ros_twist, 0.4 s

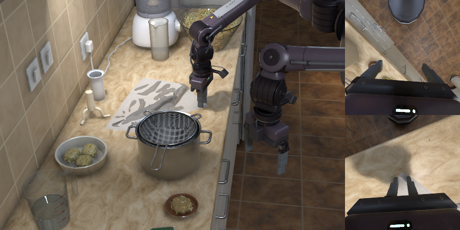R 289 -587 913, 0 0 -100, 86 52 0, 23. L 523 -11 1130, 0 0 -100, 0 100 0, 110. Camera 1318 781 2029, -45 -69 -56, -82 57 -4

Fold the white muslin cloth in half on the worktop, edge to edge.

right_twist: {linear: {x: 0.002, y: -0.001, z: -0.003}, angular: {x: 0.00, y: 0.00, z: 0.00}}
right_gripper: {position: 0.013}
left_twist: {linear: {x: 0.000, y: 0.000, z: 0.000}, angular: {x: 0.00, y: 0.00, z: 0.00}}
left_gripper: {position: 0.110}
